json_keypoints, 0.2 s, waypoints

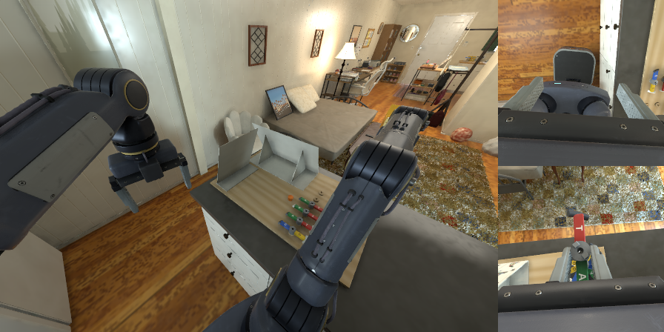R 153 -852 332, 9 -64 -76, -99 -14 0, 27. L 374 -52 407, 0 0 -100, 0 -100 0, 110. Base. Camera 40 -55 701, 62 -47 -62, -60 -80 0
{"right": {"points": [142.4, -775.0, 424.0, 176.0, -848.4, 332.2, 129.6, -854.8, 332.3]}, "left": {"points": [374.2, -52.5, 526.6, 374.0, -117.3, 406.5, 374.0, 12.7, 406.7]}, "base": [0.0, 0.0, 0.000]}

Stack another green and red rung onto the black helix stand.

{"right": {"points": [142.7, -774.3, 417.8, 163.2, -849.5, 326.0, 142.9, -852.3, 326.1]}, "left": {"points": [374.1, -52.3, 526.6, 373.9, -117.2, 406.6, 373.9, 12.8, 406.7]}}
